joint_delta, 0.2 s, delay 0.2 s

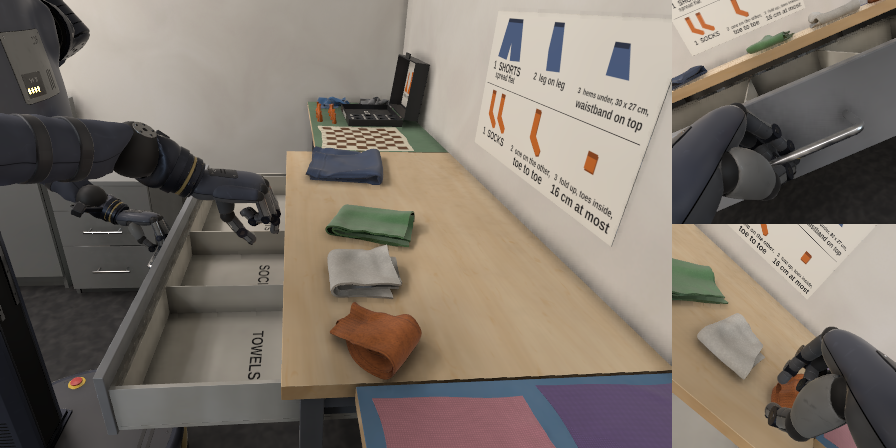R joints 81 71 -102 127 17 -46 78, 525 -239 295, 34 7 -94, 92 19 34, 12, tips 15 28 124, 15 66 126, 7 43 74, -10 40 66, -22 39 60. L joints -52 11 -9 111 -17 9 34, 242 141 41, 42 -34 -84, -89 0 -45, 0, tips 16 -47 122, 24 -54 125, 4 -46 122, -13 -48 122, -28 -54 109. Torso joints 758. Base. Camera 567 -874 624, 11 89 -45, 99 -10 4

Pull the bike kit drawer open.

R497502500501495501503499t500500501i500500500m500500500r500500500l501500499 L454477517500453550522500t508480490i495519491m500501499r500500500l500500500 T502 B500500500
